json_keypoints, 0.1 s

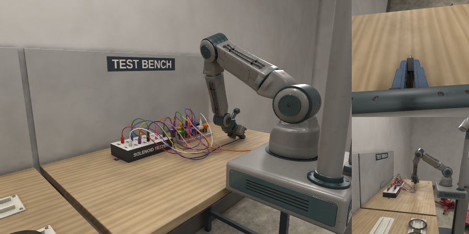R 437 -342 15, -1 -83 -55, -100 1 0, 11. Base. Camera -201 786 377, 70 -69 -20, -70 -71 -1
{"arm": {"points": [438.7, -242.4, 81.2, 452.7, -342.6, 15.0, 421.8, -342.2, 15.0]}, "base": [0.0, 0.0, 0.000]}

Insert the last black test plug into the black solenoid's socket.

{"arm": {"points": [439.2, -243.3, 79.1, 447.9, -342.9, 12.0, 428.0, -342.6, 12.0]}}
